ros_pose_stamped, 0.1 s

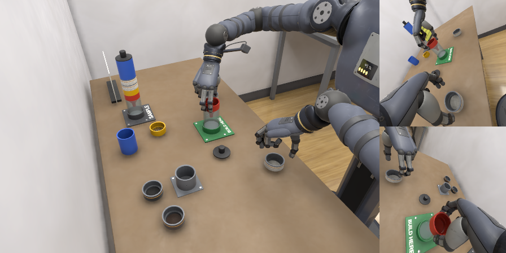R 448 -295 117, 0 0 -100, 70 72 0, 49, tips 14 15 124, 24 79 125, 4 78 125, -10 43 56, -22 41 51. L 352 -52 75, 0 0 -100, -54 84 0, 71, tips 15 -3 124, 24 -89 125, 7 -90 125, -10 -40 66, -22 -39 59. Camera 781 387 630, -27 -73 -63, -92 38 -5
right_pose: {position: {x: 0.4479, y: -0.2954, z: 0.1169}, orientation: {x: 0.376, y: 0.927, z: 0.001, w: 0.000}}
right_gripper: {position: 0.0487}
right_thumb: {thumb_x: 0.0137, thumb_y: 0.0150, thumb_z: 0.1240}
right_index: {index_x: 0.0243, index_y: 0.0791, index_z: 0.1252}
right_middle: {middle_x: 0.0042, middle_y: 0.0784, middle_z: 0.1248}
right_ring: {ring_x: -0.0099, ring_y: 0.0429, ring_z: 0.0558}
right_little: {little_x: -0.0217, little_y: 0.0414, little_z: 0.0512}
left_pose: {position: {x: 0.3515, y: -0.0515, z: 0.0747}, orientation: {x: -0.281, y: 0.960, z: 0.001, w: 0.000}}
left_gripper: {position: 0.0712}
left_thumb: {thumb_x: 0.0148, thumb_y: -0.0034, thumb_z: 0.1243}
left_index: {index_x: 0.0242, index_y: -0.0893, index_z: 0.1252}
left_middle: {middle_x: 0.0065, middle_y: -0.0898, middle_z: 0.1252}
left_ring: {ring_x: -0.0099, ring_y: -0.0402, ring_z: 0.0660}
left_little: {little_x: -0.0216, little_y: -0.0394, little_z: 0.0592}

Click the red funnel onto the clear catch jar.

right_pose: {position: {x: 0.4470, y: -0.2952, z: 0.1107}, orientation: {x: 0.376, y: 0.926, z: -0.001, w: -0.001}}
right_gripper: {position: 0.0407}
right_thumb: {thumb_x: 0.0137, thumb_y: 0.0141, thumb_z: 0.1239}
right_index: {index_x: 0.0243, index_y: 0.0801, index_z: 0.1252}
right_middle: {middle_x: 0.0042, middle_y: 0.0794, middle_z: 0.1248}
right_ring: {ring_x: -0.0100, ring_y: 0.0432, ring_z: 0.0553}
right_little: {little_x: -0.0210, little_y: 0.0406, little_z: 0.0519}
left_pose: {position: {x: 0.3513, y: -0.0515, z: 0.0745}, orientation: {x: -0.281, y: 0.960, z: 0.001, w: 0.000}}
left_thumb: {thumb_x: 0.0146, thumb_y: -0.0035, thumb_z: 0.1243}
left_index: {index_x: 0.0242, index_y: -0.0889, index_z: 0.1252}
left_middle: {middle_x: 0.0065, middle_y: -0.0900, middle_z: 0.1252}
left_ring: {ring_x: -0.0099, ring_y: -0.0403, ring_z: 0.0661}
left_little: {little_x: -0.0215, little_y: -0.0394, little_z: 0.0593}
